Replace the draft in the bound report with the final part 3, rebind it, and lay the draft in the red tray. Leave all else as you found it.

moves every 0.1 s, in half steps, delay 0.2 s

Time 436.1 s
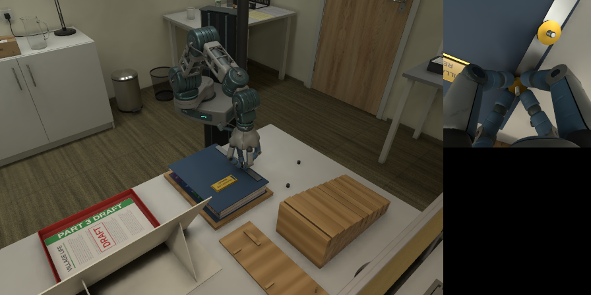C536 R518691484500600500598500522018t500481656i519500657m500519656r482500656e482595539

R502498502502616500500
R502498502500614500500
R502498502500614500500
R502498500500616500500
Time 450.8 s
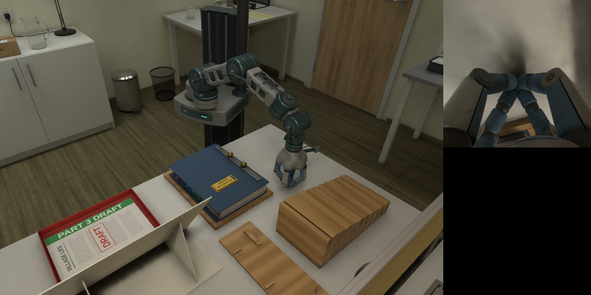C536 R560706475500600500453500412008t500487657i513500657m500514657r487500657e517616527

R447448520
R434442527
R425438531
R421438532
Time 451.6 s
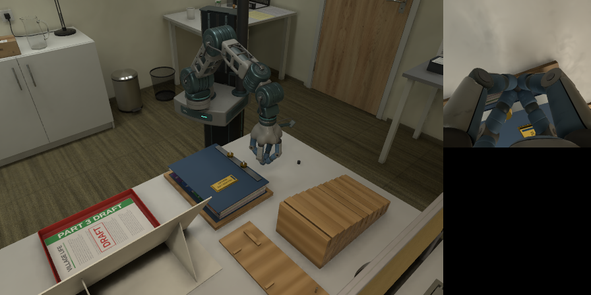C536 R535684485501600499453499412007t500487657i513500657m500514657r487500657e497594539

R405482537
R403492537
R413496535
R426498531
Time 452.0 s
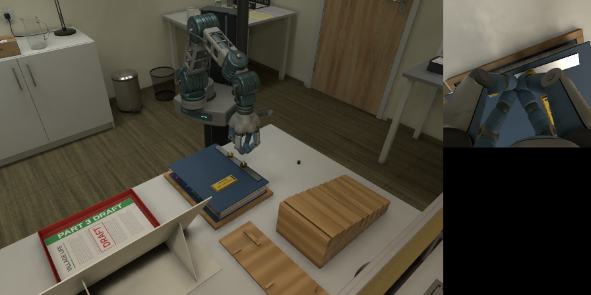C536 R516679492501600499453500412007t500487657i513500657m500514657r487500657e482586548

R447500520
R466500513
R485500505
hold
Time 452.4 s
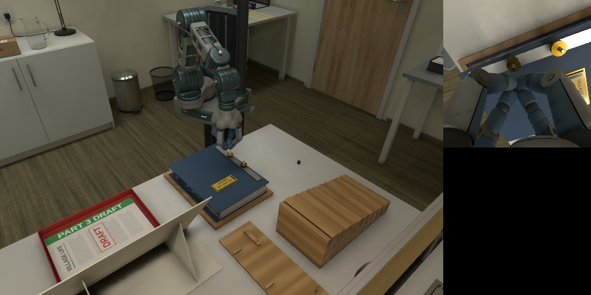C536 R502679498501600499453500412007t500487657i513500657m500514657r487500657e471582555

R500500500
hold
hold
R504502501
R511504504
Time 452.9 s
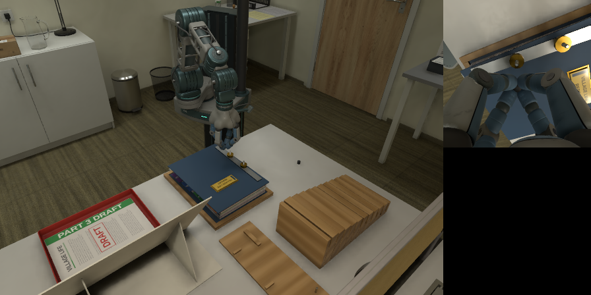C536 R501679498500600500453500412007t500487657i513500657m500514657r487500657e470582556

R518506507
R522508506
R519510504
R513512504
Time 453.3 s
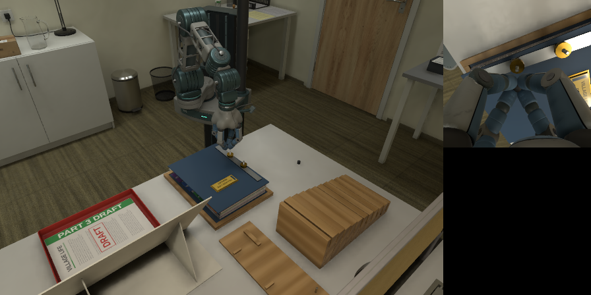C536 R504680499500600500453500412007t500487657i513500657m500514657r487500657e472582555

R507512503
R502512502
R500510502
hold
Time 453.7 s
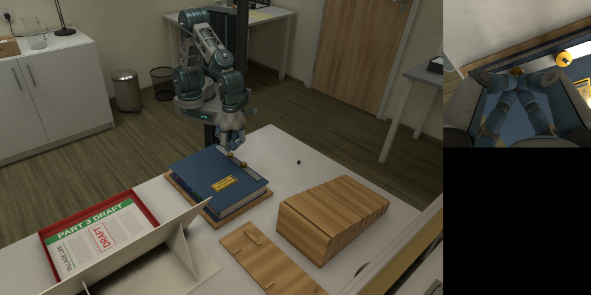C536 R506682500500600500453500412007t500487657i513500657m500514657r487500657e473583555

R498502500
hold
R500500500
hold
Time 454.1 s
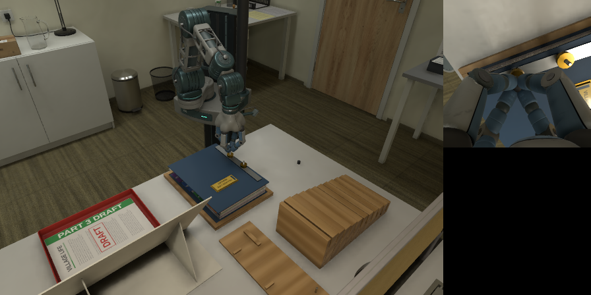C536 R506683500500600500453500412007t500487657i513500657m500514657r487500657e474583554

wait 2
R500500500t500510495
R502502500
R502504500
R500504500
R500506500
R500506500
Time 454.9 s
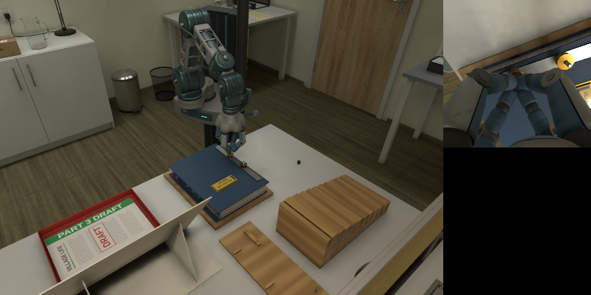C536 R506684500500600500453500412008t500487657i513500657m500514657r487500657e474583554

R500508500
R500508500
R500510500
R500508500
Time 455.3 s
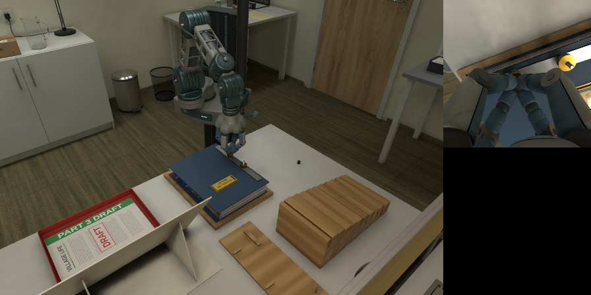C536 R506685500500600500453500412008t500487657i513500657m500514657r487500657e474583553

hold
hold
R500504500
R500506500
R500508500
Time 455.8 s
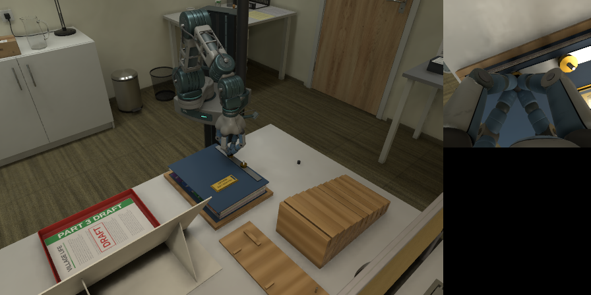C536 R506686500500600500453500412007t500487657i513500657m500513657r487500657e474583553

R500510500
R500510500
hold
R500504500
R500500500
R500498500
